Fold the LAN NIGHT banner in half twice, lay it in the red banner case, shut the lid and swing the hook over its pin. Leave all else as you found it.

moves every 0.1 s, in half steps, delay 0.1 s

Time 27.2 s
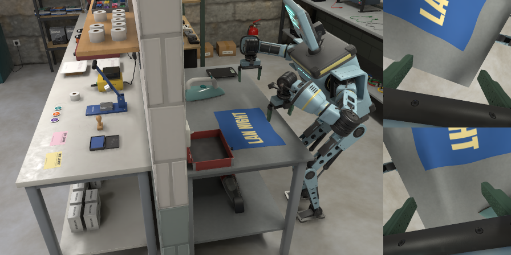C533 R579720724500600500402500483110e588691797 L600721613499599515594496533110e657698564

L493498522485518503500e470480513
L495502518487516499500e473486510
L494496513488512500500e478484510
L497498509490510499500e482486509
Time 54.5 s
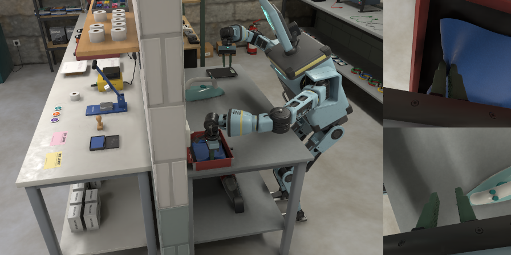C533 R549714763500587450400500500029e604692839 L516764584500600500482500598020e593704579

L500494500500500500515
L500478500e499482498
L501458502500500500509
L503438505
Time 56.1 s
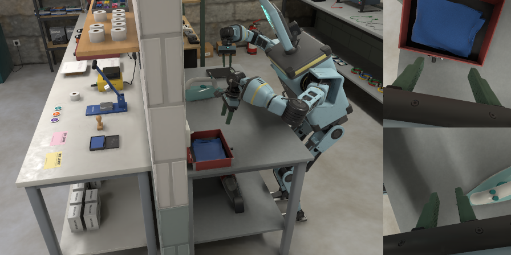C533 R549714763500587450400500500029e604691839 L535721613476597496482500598075e605686568

L503494505499500503500
hold
L500502500
L496500501501500502500
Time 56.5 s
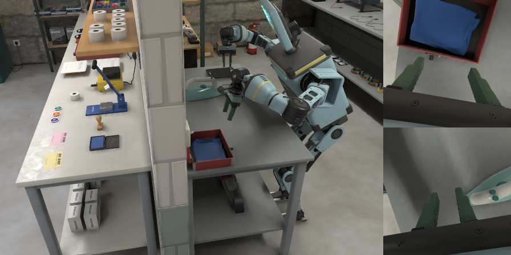C533 R549714763500587450400500500029e604691839 L536719614474596495482500598075e605686567

L479494502499500513500
L459486503496500527500
L442480507493500533500e495496503
L431476507494500535500e486492512
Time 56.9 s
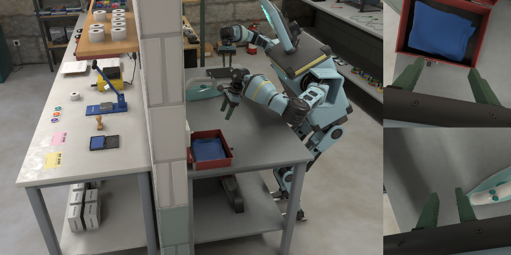C533 R549714763500587450400500500029e604692839 L530717615462592493482500598075e605686568

L423474507494500535500
L422474506494500535500
L422476506494500535500
L423474507494500535500
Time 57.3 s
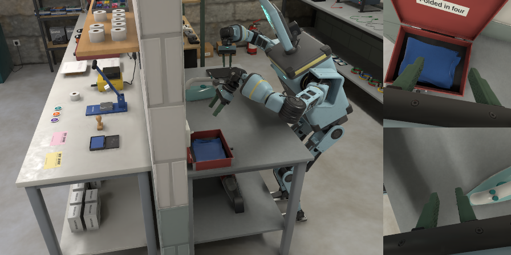C533 R549714763500587450400500500029e604691839 L515712616442581490482500598075e602686570

L423474507494500535500
L422474506494500535500e475508521
L422474506494500535500e479508519
L425476506494500535500e477508523
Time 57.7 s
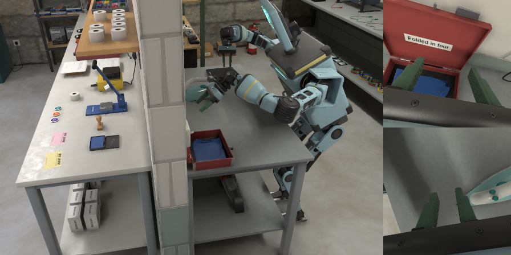C533 R549714763500587450400500500029e604692839 L498706618423563487482499598075e596688575

L434478505494500535500
L446482502494500535500
L461490502493500533500
L472490501495500532500
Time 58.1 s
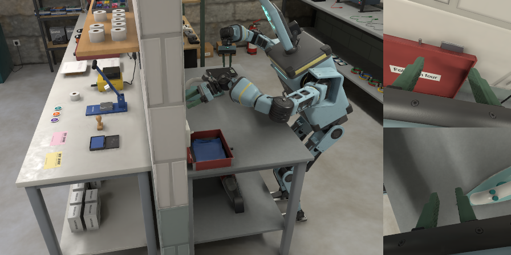C533 R549714763500587450400500500029e604691839 L483701619409538484483500599075e592693579

L487496502497500521500
hold
L500498500
hold
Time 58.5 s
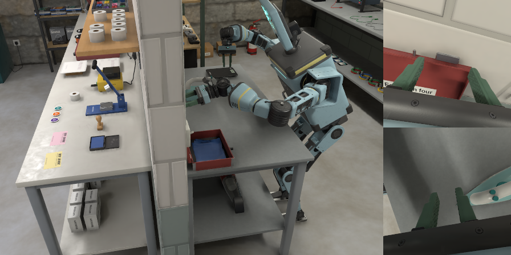C533 R549714763500587450400500500029e604691839 L480700619405526484484500599075e592695579

hold
hold
L483504497500500500497
L465508494500500500495
L455512494
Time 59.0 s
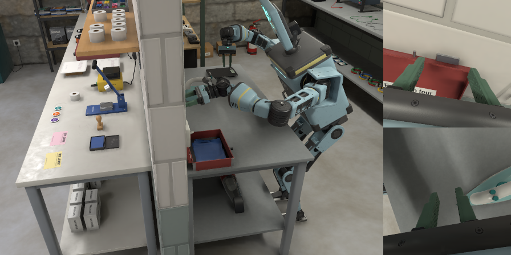C533 R549713763500587450400500500029e604691839 L478701619405526484483500599070e590696581

L453512495e479496523
L465508494e483496518
L481502496
L492498498
